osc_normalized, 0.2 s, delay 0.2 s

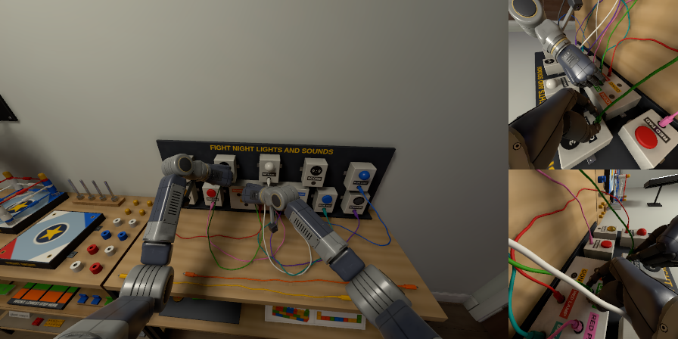R 702 58 114, 77 -3 -63, 3 100 0, 0, tips 13 36 124, 22 56 125, 6 45 63, -10 43 56, -22 42 51. L 699 177 197, 78 11 -61, -1 98 17, 0, tips 13 -36 124, 22 -56 126, 7 -45 63, -10 -43 56, -22 -42 51. Base. Camera 120 8 627, 84 7 -54, 8 -100 0

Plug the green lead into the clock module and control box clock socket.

[-0.003, 0.002, 0.000, 0.000, 0.000, 0.000, 0.90, 0.004, -0.035, 0.002, -0.006, 0.036, 0.007, 0.000, 0.000, 0.000, 0.000, 0.000, 0.000, 0.000, 0.000, 0.000, -0.002, 0.000, 0.001, 0.000, 0.000, 0.000, 0.92, -0.001, 0.034, 0.005, -0.007, -0.037, 0.010, 0.000, 0.000, 0.000, 0.000, 0.000, 0.000, 0.000, 0.000, 0.000, 0.000, 0.000, 0.000]
